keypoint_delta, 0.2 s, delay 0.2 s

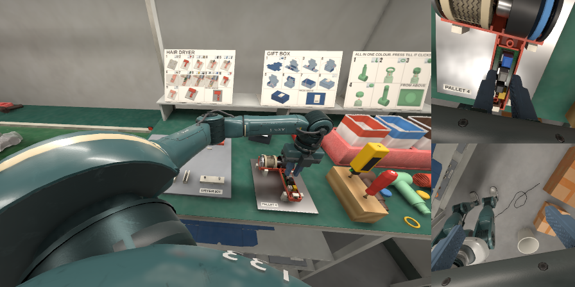R 394 147 -139, 0 100 0, 68 0 -73, 110. L 283 422 350, -1 100 -1, 100 1 -7, 20. Base. Head 47 39. Camera 521, 0 63 78, 100 0 0

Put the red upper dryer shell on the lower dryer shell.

R500500500 L481472515501500503501500497 B500500500
